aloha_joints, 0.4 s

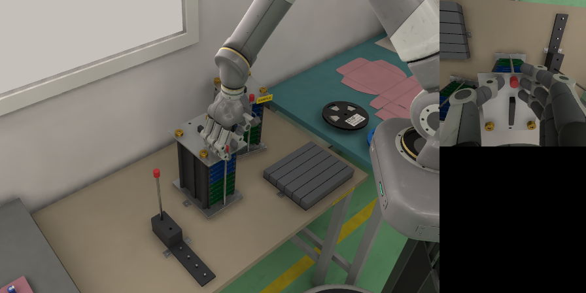R joints 35 39 10 115 -15 30 -76, 505 -207 1027, 4 4 -100, 67 74 6, 29, tips 0 -28 175, 30 23 178, 0 24 178, -30 23 178. Torso joints 973. Base. Camera 419 706 1826, 9 -75 -66, -99 -13 1
[0.616, 0.681, 0.177, 2.002, -0.266, 0.518, -1.318, 0.19, 0.000, -0.028, 0.175, 0.030, 0.023, 0.178, 0.000, 0.024, 0.178, -0.030, 0.023, 0.178, 0.973, 0.000, 0.000, 0.000]

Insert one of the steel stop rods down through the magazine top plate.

[0.619, 0.673, 0.180, 2.004, -0.266, 0.524, -1.322, 0.21, 0.000, -0.030, 0.176, 0.030, 0.025, 0.178, 0.000, 0.025, 0.178, -0.030, 0.026, 0.178, 0.973, 0.000, 0.000, 0.000]
